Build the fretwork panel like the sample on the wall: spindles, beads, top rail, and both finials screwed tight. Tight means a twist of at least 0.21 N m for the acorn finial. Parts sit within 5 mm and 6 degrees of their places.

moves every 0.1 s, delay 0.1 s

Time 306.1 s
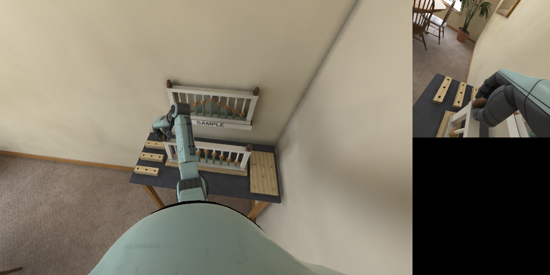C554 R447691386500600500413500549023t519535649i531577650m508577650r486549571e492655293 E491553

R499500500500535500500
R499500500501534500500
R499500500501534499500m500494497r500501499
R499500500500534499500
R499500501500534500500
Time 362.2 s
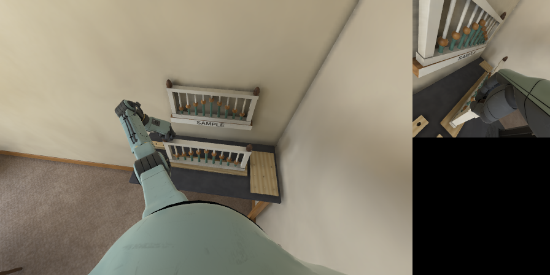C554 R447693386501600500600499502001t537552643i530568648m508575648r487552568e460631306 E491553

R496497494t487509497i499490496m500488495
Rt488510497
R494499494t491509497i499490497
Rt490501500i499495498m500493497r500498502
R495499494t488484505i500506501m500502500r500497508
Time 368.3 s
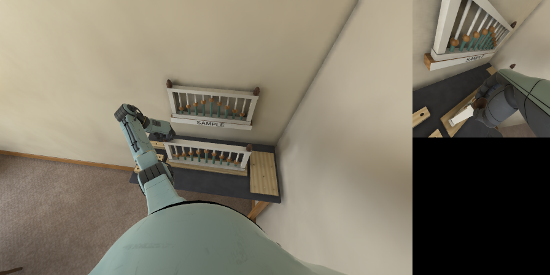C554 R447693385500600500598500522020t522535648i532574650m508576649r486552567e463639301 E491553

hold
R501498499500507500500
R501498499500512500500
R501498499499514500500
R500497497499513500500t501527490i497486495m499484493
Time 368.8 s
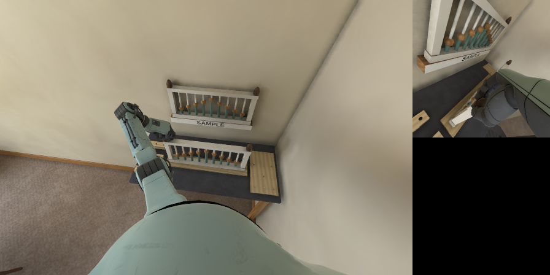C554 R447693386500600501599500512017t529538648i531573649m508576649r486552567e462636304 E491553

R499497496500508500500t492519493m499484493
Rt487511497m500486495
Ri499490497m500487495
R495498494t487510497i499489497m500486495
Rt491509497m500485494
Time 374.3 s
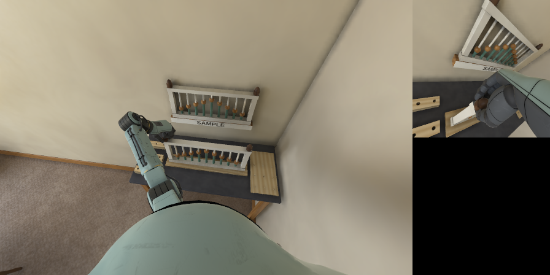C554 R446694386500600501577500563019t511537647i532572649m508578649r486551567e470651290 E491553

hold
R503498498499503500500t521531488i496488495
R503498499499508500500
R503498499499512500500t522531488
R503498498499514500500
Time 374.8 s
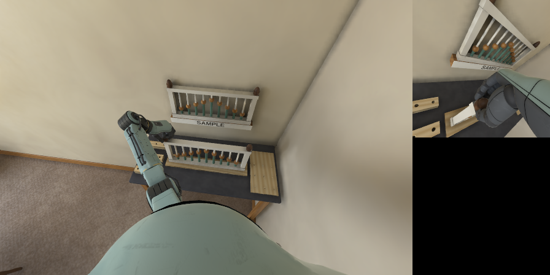C554 R446694386500600501581500559019t512537648i532572649m509578649r486551567e469650291 E491553

R503498498499514500500t522532487i495487495m498484493
R504498498499509500500
Rt503526490i496486495m499480492
R502497493499502500500t487509497i499490497m501487495
hold
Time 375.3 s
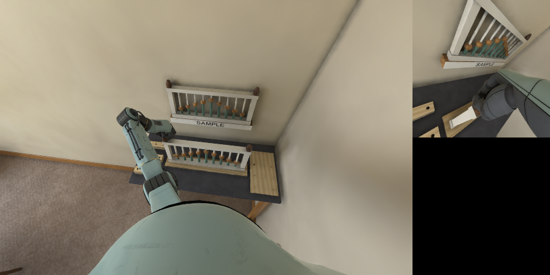C554 R447693386500600500589500546000t537560640i528568648m507572648r486551567e466646294 E491553

R497498493t487507498i500490497m500489496
Rt491507498i499489496
Rt490498502i499494498m499493497r500499503
Rt488482506i500505500m500503499r500499506
Rt489470508i501513501m500509500r500500509
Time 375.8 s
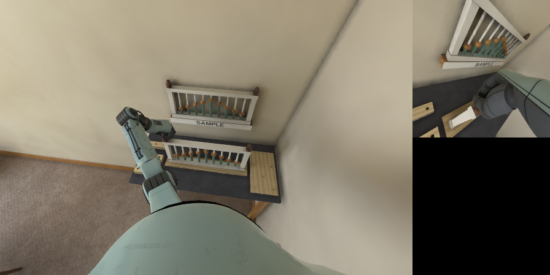C554 R447693386500600500589500545000t536561641i530569649m508573649r486551569e466646295 E491553

R498500493t488467509i501514502m500510501r500499507
Rt485463508i500509501r500499506
Rt483466505i500503500r500498504
Rt486487500m501500500r500499502
Rt496504499m500499500
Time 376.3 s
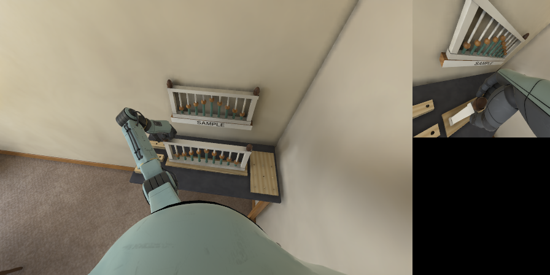C554 R447693386500600500589500545044t520520649i531583650m508583650r486549580e466646296 E491553

R502501502t501510499
R501500501t504509500
hold
R499499499
hold
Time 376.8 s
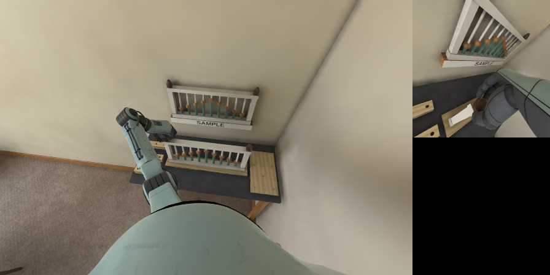C554 R447693386500600500589500546034t519529649i531583650m508582650r486548580e466646295 E491553

R500500500
hold
hold
R500500500500483500500t500501500i500499500
R500499500500467500500
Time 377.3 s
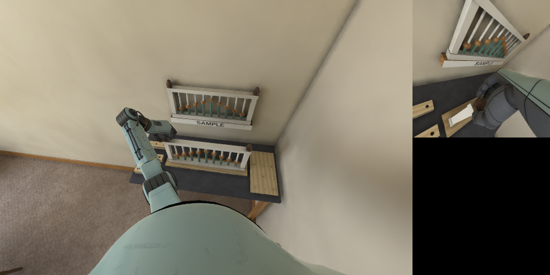C554 R446693386500600500587500549034t519529649i531583650m508582650r486548580e466646295 E491553

R501499499501465500500
R501499499501471500500
R501500499500482500500
hold
hold
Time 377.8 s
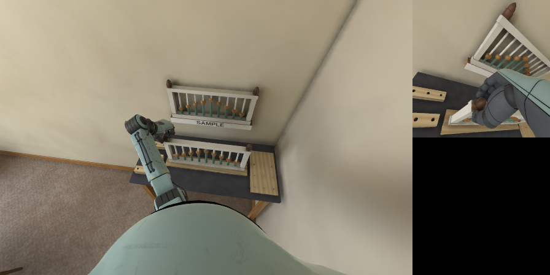C554 R447692386501600500553500585033t519530649i531582650m508582650r486548580e475656285 E491553

hold
R500500500500501501500t500502500m500499500
R500500500500502501500t500505500i500496500m500495500
R500500500500502500500t500505500
R500500500t500501500i500495500m500495500
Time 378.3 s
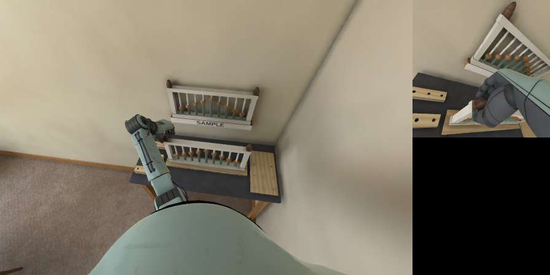C554 R446693386500600500555500584028t520532649i531580650m508579650r486548580e475656285 E491553

Ri500495500m500495500
Rt500508498i499498499m500497499
R500500500500502500500t502521494i499493497m500493496r500500497
R500500500500504500500t503532489i498488496m499488494r500500496
R500499500500508500500t503532489i498486496m499487494
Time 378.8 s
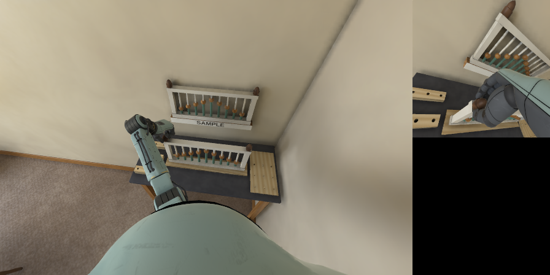C554 R447693385500600500557500582023t519535648i531577649m508576649r486548578e475656285 E491553

R501499500500512500500t504531489m499487494r500500497
R501499501500513500500m500486494r500500497
R501499500500514500500r500500497
R501499500500514500500t508530489r500501497
R501499500500514499500r500501497
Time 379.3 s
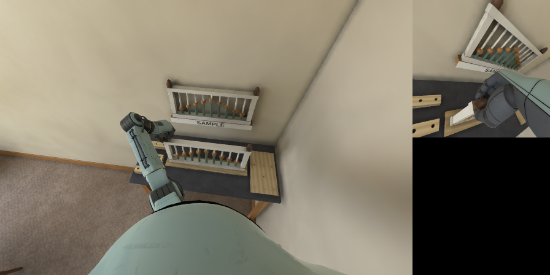C554 R446693385499600500574500567021t515536648i531576649m508576649r487549573e472653289 E491553

R501498500500514499500t511530489r500501497
R501498500499514500500
R501498501499514500500t512530489r500501498
R501498501500514500500
R501498501500512500500t514530489i497487495r500501498
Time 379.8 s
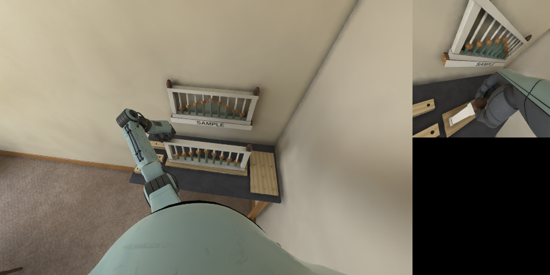C554 R447693385500600500588500547020t513537648i531576649m508576649r486550569e467647294 E491553

R501498501500509500500
R501498501500505500500t516530489r500501499
hold
hold
R500498502500507500500t518530489i497485495
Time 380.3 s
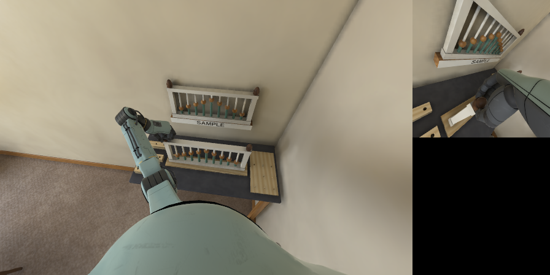C554 R447693385500600500593500538019t513537647i531576649m508575649r486552567e465644297 E491553

R500498502500512500500
R500498503500513501500
R501497502500512501500
R501497502500508500500t521530489
hold
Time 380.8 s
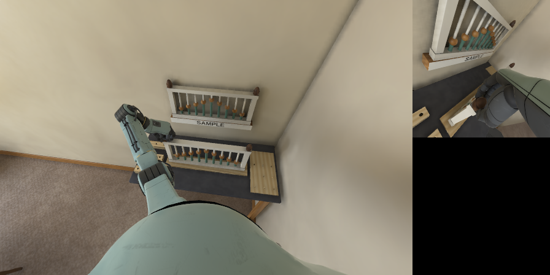C554 R447693385500600500598500521018t511538647i532576649m508574648r486552567e463640301 E491553

Rt523530488m499489495
hold
Rt517523493i497488496m499492497
Rt506508499i498496499m500498499
Rt500499500i499500500m501501500
Ri500501500m501501500
R500498502t501500500i500501500m501501500
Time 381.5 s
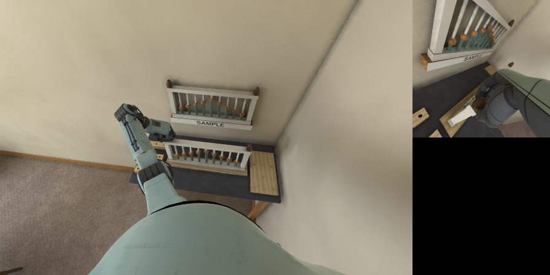C554 R447693385500600500598500520020t510536648i532577650m507574649r486552567e463639301 E491553

Rt502501500m500501500
Rt502499500i500503500m500503500
Rt505495500i500506500m500506500r500499504
Rt508494500i499505500m500507500r500499506
Rt508496500i499502500m500504500r500499506
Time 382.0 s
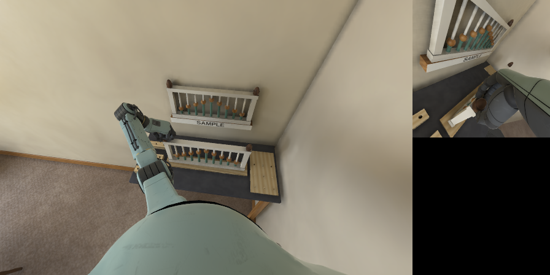C554 R447693386500600501598500519029t512532648i532581650m508579649r486551568e462638302 E491553

Rt504499501m500501501r500499506
Rr500499506
Rr500498505
Rt501501500r500499503
hold
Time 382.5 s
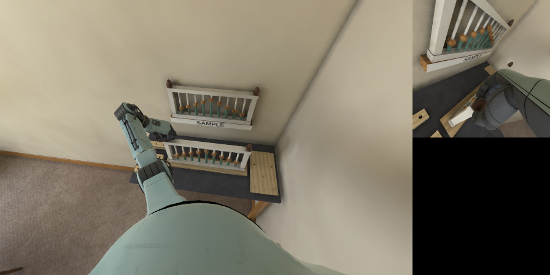C554 R447693386500600500598500519035t519529649i531583650m508583650r487549578e462638302 E491553

R500498500500499500500t500499500i499502501m500502500
R500489500500493500500t500495500i499505500m500506500
R500479500500487500500t500491500i500508500m500509500
R500473500500484500500t500489500i500510500m500510500
R500472499499482500500t500489500i500511500m500511500
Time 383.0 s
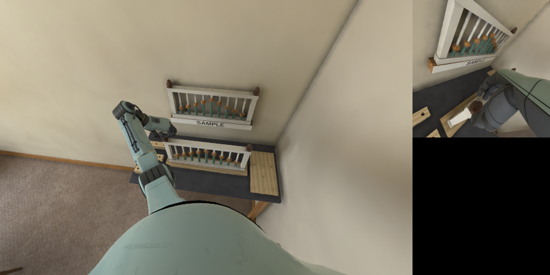C554 R447686386500600500595500532048t519523649i531590650m508590650r487548580e464641300 E491553

R498472500500481500500t500489500i500511500m500511500
R495473500500482500500t500489500i500511500m500510500
R492476497500482500500i500507500
R489479493500482500500
R485484489500482500500
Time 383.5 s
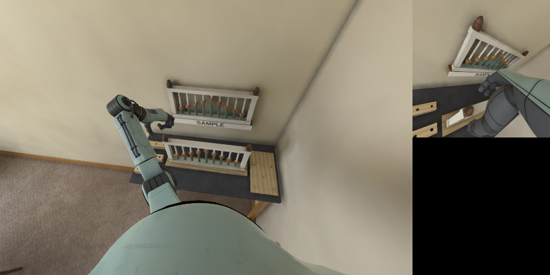C554 R444672384500600500578500563079t519507649i531605650m508605650r487548580e466646295 E491553

R482489485500482500500
R477496479500482500500
R472502475500482500500
R470508474500481500500
R471513476499481500500
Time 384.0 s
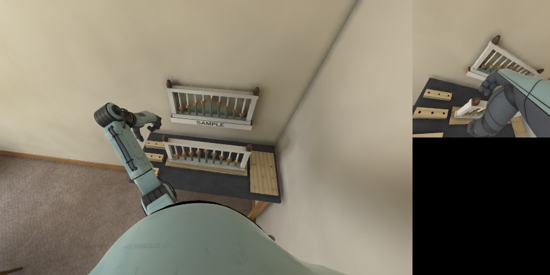C554 R432669374500600500551499586080t519507649i531606650m508605650r487548580e466652286 E491553

R472517479499482501500
R473519482500482501500
R475522485500483501500
R479521487500485501500
R487513492500491500500
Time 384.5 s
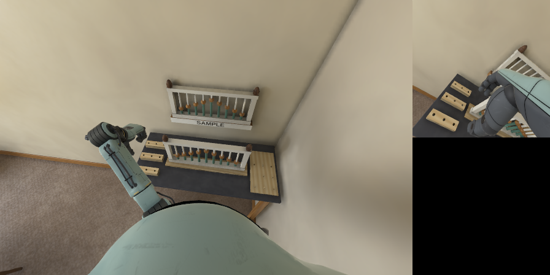C554 R417679363500600500519500598080t519507649i531606650m508605650r487548580e467658276 E491553

R496504498500497500500
R500500501
hold
R501500500
hold
